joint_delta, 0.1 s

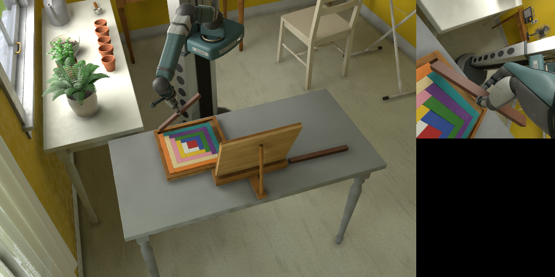R joints 72 51 72 87 135, 230 -487 899, 39 16 -90, -78 58 -23, 10, tips 15 29 124, 15 62 125, 7 45 62. Torso joints 620. Base. Camera 1325 -1485 2216, -47 51 -72, 77 63 -5

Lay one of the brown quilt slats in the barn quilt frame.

R499501499501501490t501512496i502487496m500500500 B471500513
